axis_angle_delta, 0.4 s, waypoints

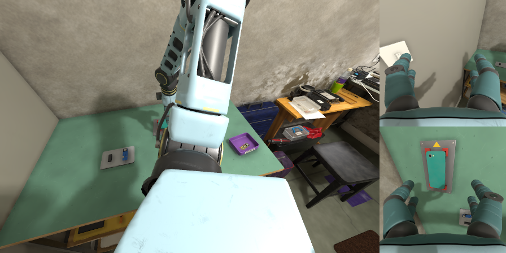R 196 -619 172, 9 -27 -96, -24 93 -28, 105, tips 19 -61 131, 19 60 131, -19 61 131, -19 -60 131. L 378 369 439, 84 -53 -7, -54 -83 -12, 112, tips 19 66 131, 19 -66 131, -19 -66 131, -19 66 131. Base. Head -85 45. Camera 58 -81 613, 6 -70 -71, -100 -9 0

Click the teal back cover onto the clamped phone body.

done
